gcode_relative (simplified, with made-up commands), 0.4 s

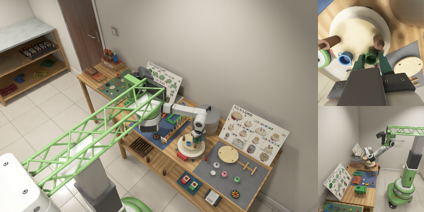R 672 -137 916, 0 0 -100, 94 -34 0, 44. Base. Camera -233 -638 2305, 51 49 -71, 67 -74 -4

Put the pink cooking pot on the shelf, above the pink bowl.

G91 G1 X-0.7 Y12.1 Z56.5 A-0.1 B0.0 C4.3 S48.1
